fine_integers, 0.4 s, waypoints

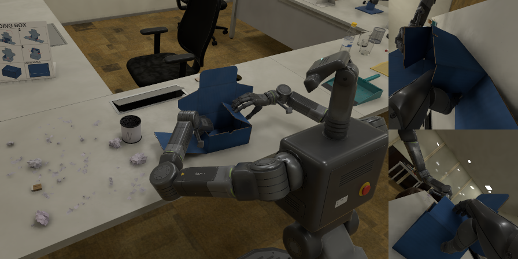R 540 -79 113, 16 73 -66, -4 67 74, 84, tips 15 -3 124, 21 97 125, 4 96 125, -12 98 122, -28 96 106. L 593 92 21, 50 -5 -87, 7 100 -2, 0, tips 16 -36 123, 21 -47 124, 4 -48 124, -12 -48 121, -26 -49 108. Base. Camera -370 760 963, 66 -43 -61, -51 -86 6
54008,-7918,11321,505,27221,12032,8427,1506,-267,12395,2108,9683,12532,413,9638,12519,-1249,9751,12161,-2770,9649,10636,59333,9246,2057,861,26196,-489,0,1565,-3561,12280,2076,-4746,12413,430,-4791,12357,-1226,-4789,12101,-2650,-4903,10848,0,0,0

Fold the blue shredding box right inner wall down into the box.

53962,-7764,11224,669,27267,11852,7962,1506,233,12395,2109,9422,12532,401,9368,12523,-1249,9451,12161,-2771,9352,10735,59301,9251,1835,878,26185,-470,0,1774,-6119,11154,1849,-2710,11242,476,-4202,12013,-1205,-4470,11987,-2664,-4905,10848,3,3,-2
